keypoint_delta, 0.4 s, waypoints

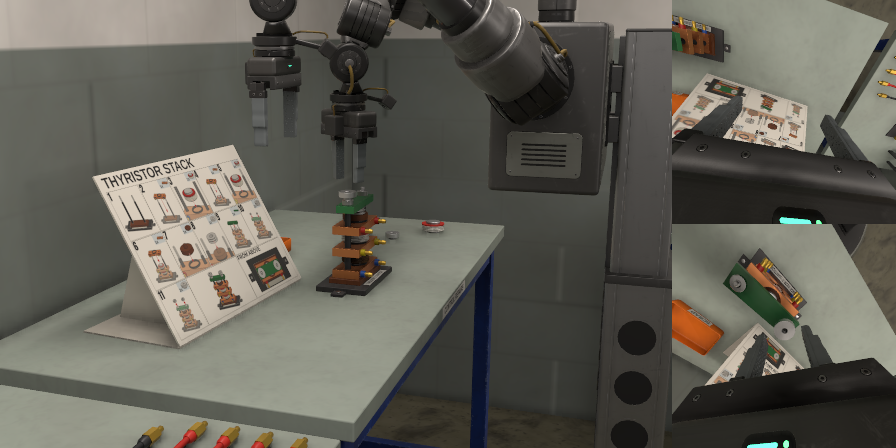R 23 265 1606, 0 100 1, 63 0 -78, 48. L -95 159 1364, 0 100 0, -32 0 -95, 110. Base. Camera 487, 0 22 98, 100 0 0

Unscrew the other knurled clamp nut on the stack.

R499532500499500497498499497 L500500501 B500500500
